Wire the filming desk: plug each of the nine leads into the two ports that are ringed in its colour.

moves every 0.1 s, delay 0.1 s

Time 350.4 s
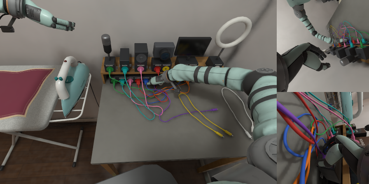C552 R531643379500590543400499501012t515521591i514555591m505536562e599563316 L445556369545554571416500554020t513477605i518445605m504444605e408551282 E481546

R498461474500504501500
R500457474499504501500
R511466475500507500500
R524478477501511499500
R537491479502515499500
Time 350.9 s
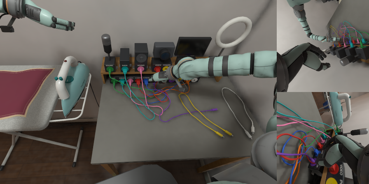C552 R537624366505590544401499514011t515523591i514555591m505536562e611548309 L445555369546553571416500554020t513477605i518445605m504444605e408551282 E481546

R546500481502519500500
R550504481502521500500
R550505481503522499500
R550505481503522499500
R550504481503522500500
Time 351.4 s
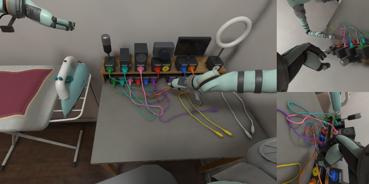C552 R564626356523588542414498550010t515523591i514555591m505536562e625546291 L445555369545554571416500554020t513477605i518445605m504444605e408551283 E481546

R550504481503521500500
R550504481503521499500
R550505481503522499500
R549506481503522499500
R544510484503523499500
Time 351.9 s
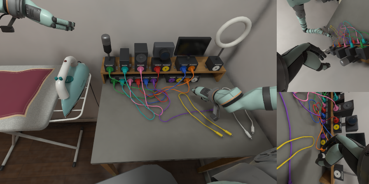C552 R592629346539585535440495580010t515523591i514555591m505536562e628537282 L445555369545554571416500554020t513477605i518445605m504444605e408550283 E481546

R537515487502524498500
R527522492502525498500
R517527496502525498500
R508523498501519498500
R503515498500512498500e497527505
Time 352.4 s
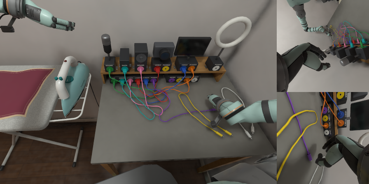C552 R606640342552583520476493597010t515523591i514555591m505536562e630551281 L445555369545554571416500554020t513477605i518445605m504444605e408550283 E481546

R500507498500507499500
R499501499
hold
hold
hold
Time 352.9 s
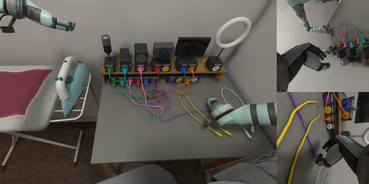C552 R606643342555582515484493598010t515523591i514555591m505536562e629554282 L445556369545554571416500554020t513477605i518445605m504444605e408551283 E481546

hold
hold
R500498499
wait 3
R500502500
R500507500
R499511500
R499514499500501500500
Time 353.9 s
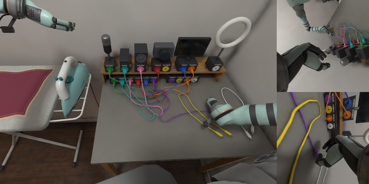C552 R606646342555582515484493598010t515523591i514555591m505536562e629558282 L445556369545554571416500554020t513477605i518445605m504444605e408551283 E481546

R499511499
R499506499
R500502499
hold
Rt501500501
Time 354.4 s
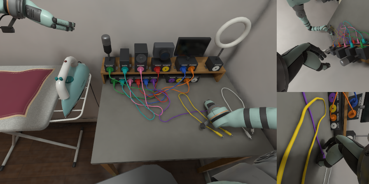C552 R606650342555582514485493599010t514524590i514555591m505536562e628562283 L445556369545553571416500554020t513477605i518445605m504444605e408551283 E481546

hold
Rt501501501i500498500
Rt501504501i500495501
hold
Ri501495500
Ri501494500
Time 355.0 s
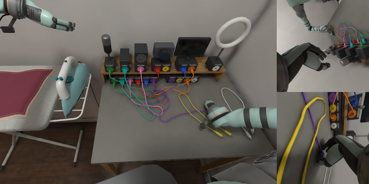C552 R606650342555582514485493599005t513527590i515552592m505536562e628562283 L445556369545553571416500554020t513477605i518445605m504444605e408551283 E481546

Rt501502500
R500501498i500495500
Rt501503500i501495500
Rt501503500
Rt501504500i501495499
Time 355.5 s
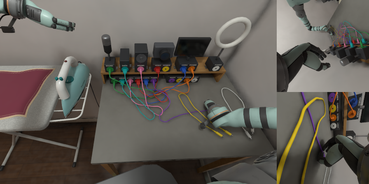C552 R606650343555582515485492599000t514530590i516547592m505536562e628562283 L445556369545553571416500554020t513477605i518445605m504444605e408551283 E481546

Rt501500500i500499499
Rt501502498i501496498m500500499
Rt501505498i501494497m500500497
Rt501505498
R500500498m500500497
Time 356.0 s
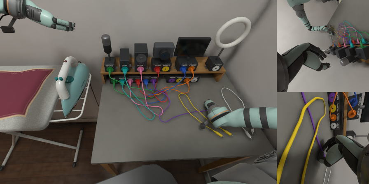C552 R606650343555582515485493599000t514531590i516547591m505536560e628562283 L445556369545553571416500554020t513477605i518445605m504444605e408551283 E481546

R500497498m500500497
R500493498
R500483498t501504498m500500497
R500476498t500503499i500496499
R500477499t500502499i500497499m500501498
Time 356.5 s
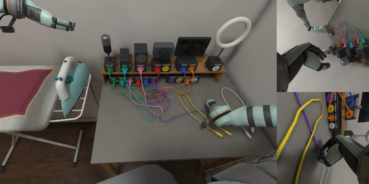C552 R606644342555582514485493599000t515530590i516545592m505536556e629556282 L445556369545554571416500554020t513477605i518445605m504444605e408551283 E481546

R500483499m500501500
R499490499m500500501
hold
hold
R500498499
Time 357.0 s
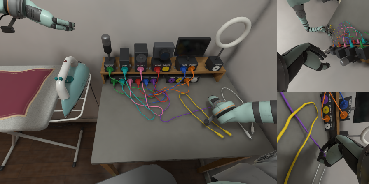C552 R606640342555582514485493599000t514530590i516545592m505537556e629552282 L445556369545554571416500554020t513477605i518445605m504444605e408551283 E481546

R499497499501499500500
R495493502500496500500
R490488505499492501500
R482480511499486502500
R475473516498480503500
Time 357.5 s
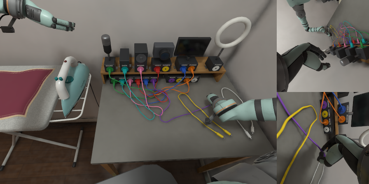C552 R600634346550584522469494595000t514530590i516545592m505537556e629547283 L445556369545554571416500554020t513477605i518445605m504444605e408551283 E481546

R470469518497476503500i501497498
R468468519497474503500t501504498i501496498
R466472520497473503500m500500499
R464477521497473503500t501505498i501495498
R462483520496474503500i501495497m500501498
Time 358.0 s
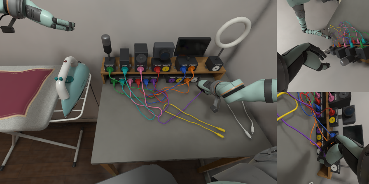C552 R584622357534587536432497573000t515530590i516545592m505537556e627537285 L445556369545553571416500554020t513477605i518445605m504444605e408551283 E481546

R461487520495474502500t501506498i501494497
R460488520496473502500m500501498
R459488520496473502500
R463491518496475501500e481502530 Le501499501
R468495517497477501500e482507528
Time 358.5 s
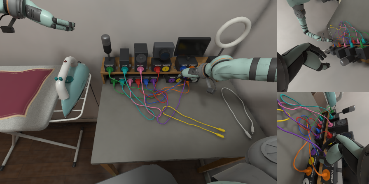C552 R562617368513591539406499533000t515531591i517545592m505538553e621540297 L445556369545554571416500554020t513477605i518445605m504444605e408550282 E481546

R476505514498479501500
R484517510498482501500
R492526507498486500500
R498529506498488500500
R501528505499490500500
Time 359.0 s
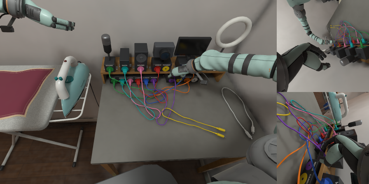C552 R555627375500593536400499502000t515531591i517545592m505538553e614554305 L445555369545554571416500554020t513477605i518445605m504444605e408550282 E481546

R502525504500493500500
R504520503500496499500
R505516501
R505514501i500495497m500500499
R506514501i500494496
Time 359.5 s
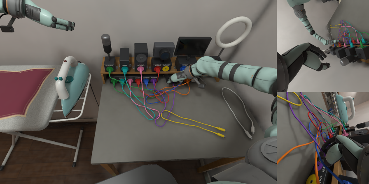C552 R558640377497593536400499495000t515530591i516545592m506538553e611564307 L445555369545553571416500554020t513477605i518445605m504444605e408550282 E481546

R506514501
R505513500t501506497
R503509500
R502505500
R502502499
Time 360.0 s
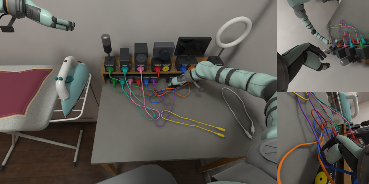C552 R560645378498593536400500495000t514530591i516545592m506538552e609569307 L445555369545554571416500554020t513477605i518445605m504444605e408550282 E481546

hold
hold
hold
R499500501504502501500e499501500
R499502503507503501500
R499501504506502501500
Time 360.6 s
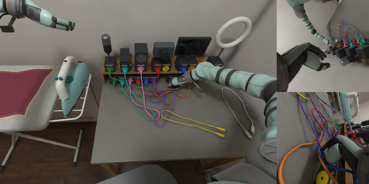C552 R560646379498592540400499497000t514530591i516545592m506538552e609570306 L445556369545553571416500554020t513477605i518445605m504444605e408550282 E481546

R499501504504501500500
R499500505502501500500
R500499504
R500499502
hold
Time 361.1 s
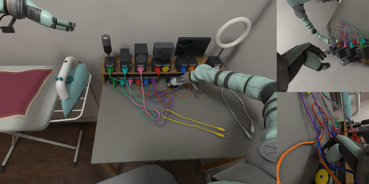C552 R560647381499590543400500499000t514530590i516545592m506538552e609571307 L445556369545553571416500554020t513477605i518445605m504444605e408550283 E481546

hold
R500499502
R500498504
R500498506
R500499508
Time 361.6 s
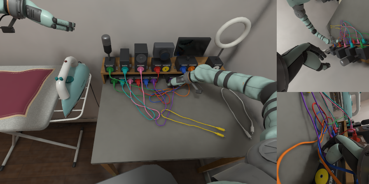C552 R560647382499590544400500499000t515531590i516545592m506538552e608572307 L445556369545553571416500554020t513477605i518445605m504444605e408550283 E481546

R500499509
R500498509
hold
hold
hold
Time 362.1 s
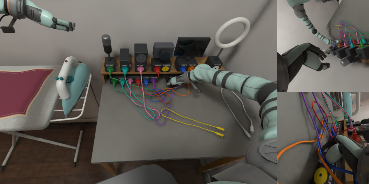C551 R559647384499589546400499500000t515531590i516545592m506538552e607573308 L445556369545553571416500554020t513477605i518445605m504444605e409550284 E481546

hold
R500499503
R500499501
R500499498
R500499496
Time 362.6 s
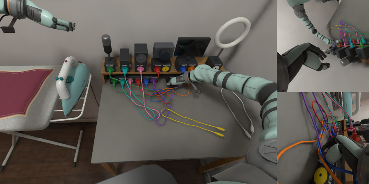C552 R560647383499589546400499500000t514531590i516545592m506538552e608572307 L445556369545553571416500554020t513477605i518445605m504444605e408550283 E481546

hold
hold
hold
Rt501505498i501495498m500500501
R500498498t501500499i500501499m500499504
Rt501494501i499508500m500499507
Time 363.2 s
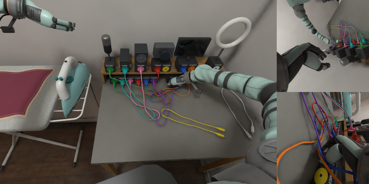C552 R560647382499589545400500499000t514531590i516545592m506537554e608571307 L445556369545553571416500554020t513477605i518445605m504444605e408550283 E481546

Rt501493500i499510499
Rt501493500i499509500
Rt500494500i499504500m500500504
Ri500501500
hold
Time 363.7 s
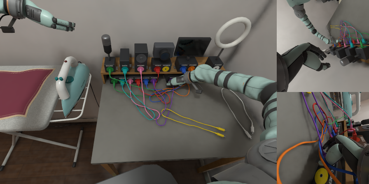C552 R560647382499590544400500499011t515523590i514555592m506537561e608571307 L445556369545553571416500554020t513477605i518445605m504444605e408550283 E481546

R499495499
R499491497
R498482493499500501500t500501500
R495470487499502501500
R493460481500506500500e515459497
